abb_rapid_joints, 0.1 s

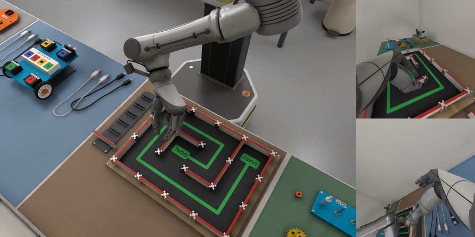R joints 33 50 15 106 -93 68 -109, 596 -246 342, 14 97 -19, 98 -17 -10, 104, tips 9 -10 133, 25 112 135, 7 113 135, -11 113 131. L joints 98 43 -103 94 -122 95 -12, 694 208 64, 55 7 -83, -8 -99 -13, 7, tips 16 -35 135, 16 -67 136, 7 -47 77, -11 -44 71. Torso joints 595. Base. Camera 996 495 739, -45 -34 -82, -58 82 -2
T_ROB_R: MoveAbsJ [33.1,49.8,14.6,105.9,-93.0,68.2,-108.8], vmax, fine, tool0;
T_ROB_R: g_MoveTo 103.7;
T_ROB_R: Set_thumb [8.8,-10.0,133.1];
T_ROB_R: Set_index [24.9,112.2,134.9];
T_ROB_R: Set_middle [6.5,112.7,135.3];
T_ROB_R: Set_ring [-11.4,113.1,131.3];
T_ROB_L: MoveAbsJ [98.4,43.0,-102.8,93.9,-121.8,95.1,-12.1], vmax, fine, tool0;
T_ROB_L: g_MoveTo 6.5;
T_ROB_L: Set_thumb [15.9,-34.6,134.6];
T_ROB_L: Set_index [16.5,-67.5,135.6];
T_ROB_L: Set_middle [6.5,-47.2,77.2];
T_ROB_L: Set_ring [-11.0,-43.6,71.1];
Set_torso [595.2];
Set_base [0.0,0.0,0.0];

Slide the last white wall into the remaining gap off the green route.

T_ROB_R: MoveAbsJ [33.1,49.8,14.5,105.9,-93.1,68.3,-108.8], vmax, fine, tool0;
T_ROB_L: MoveAbsJ [99.4,45.2,-102.7,96.5,-124.7,88.8,-17.6], vmax, fine, tool0;
T_ROB_L: g_MoveTo 6.8;
T_ROB_L: Set_thumb [15.9,-33.6,134.6];
T_ROB_L: Set_index [16.3,-67.0,135.5];
T_ROB_L: Set_middle [6.6,-47.2,79.3];
T_ROB_L: Set_ring [-11.0,-43.7,71.3];
Set_base [0.1,0.0,0.0];
